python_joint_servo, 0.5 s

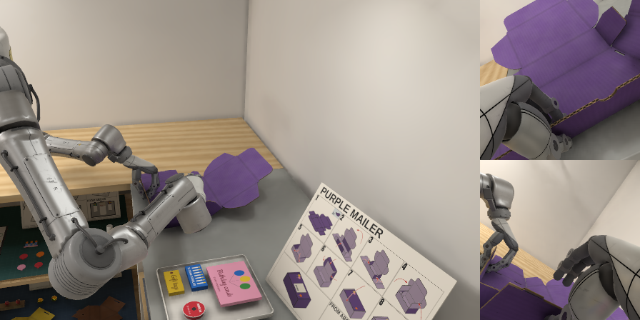R joints 7 52 -27 115 112 -28 -65, 517 -169 129, 29 60 -75, 34 67 67, 50, tips 13 18 134, 25 83 135, 6 84 135, -11 84 131. L joints 10 30 -51 115 4 -64 53, 487 87 21, -3 -17 -99, -97 23 -1, 0, tips 17 -42 133, 26 -55 134, 6 -55 132, -12 -55 130. Torso joints 834. Base. Camera 4 -1250 817, 49 76 -43, 85 -52 3
right.servo_j([0.122, 0.912, -0.475, 2.002, 1.958, -0.495, -1.143])
right.gripper.move(0.050)
right.move_thumb(0.013, 0.018, 0.134)
right.move_index(0.025, 0.083, 0.135)
right.move_middle(0.006, 0.084, 0.135)
right.move_ring(-0.011, 0.084, 0.131)
left.servo_j([0.170, 0.519, -0.892, 2.013, 0.066, -1.120, 0.923])
left.gripper.move(0.000)
left.move_thumb(0.017, -0.042, 0.133)
left.move_index(0.026, -0.055, 0.134)
left.move_middle(0.006, -0.055, 0.132)
left.move_ring(-0.012, -0.055, 0.130)
torso.move(0.834)
base.move(0.000, 0.000, 0.000)

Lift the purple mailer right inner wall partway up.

right.servo_j([0.320, 0.908, -0.778, 2.079, 1.597, -0.219, -0.750])
right.gripper.move(0.048)
right.move_thumb(0.014, 0.020, 0.134)
right.move_middle(0.006, 0.083, 0.135)
left.servo_j([0.168, 0.516, -0.894, 1.995, 0.068, -1.109, 0.922])
left.move_thumb(0.021, -0.076, 0.115)
left.move_index(0.021, -0.038, 0.125)
left.move_middle(0.006, -0.049, 0.130)
left.move_ring(-0.011, -0.054, 0.129)
